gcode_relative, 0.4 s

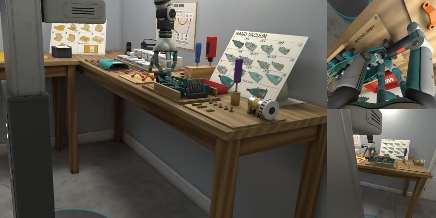R 513 108 928, 0 -5 -100, 100 2 0, 11, tips 0 -14 146, 89 -29 145, 8 11 147, -8 11 147, -89 -29 145. Base. Camera -221 -1229 1179, 46 84 -27, 88 -47 4

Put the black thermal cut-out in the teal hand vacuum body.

G91 G1 X0.3 Y-1.9 Z-0.1 A0.0 B0.0 C0.0 S0.0
